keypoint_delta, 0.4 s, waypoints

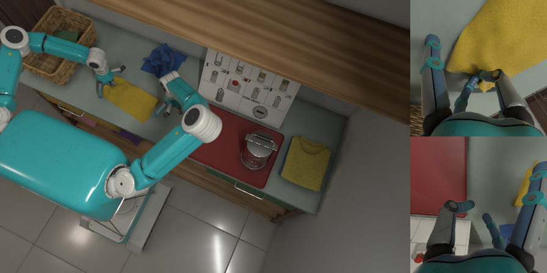R -127 1201 573, 1 100 0, -43 0 90, 24, tips 0 -19 123, 96 0 108, 0 19 123, -96 0 108. L -464 1305 746, 0 100 -1, 86 0 -51, 0, tips 0 4 121, 83 0 119, 0 -9 121, -77 0 121. Base. Camera 1330, 0 94 34, 100 0 0

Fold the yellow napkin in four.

R500500500498501504502501496i500500500m500500500r500500500 L510483494500500500500500500t500478482i495500502m500532472r501500501
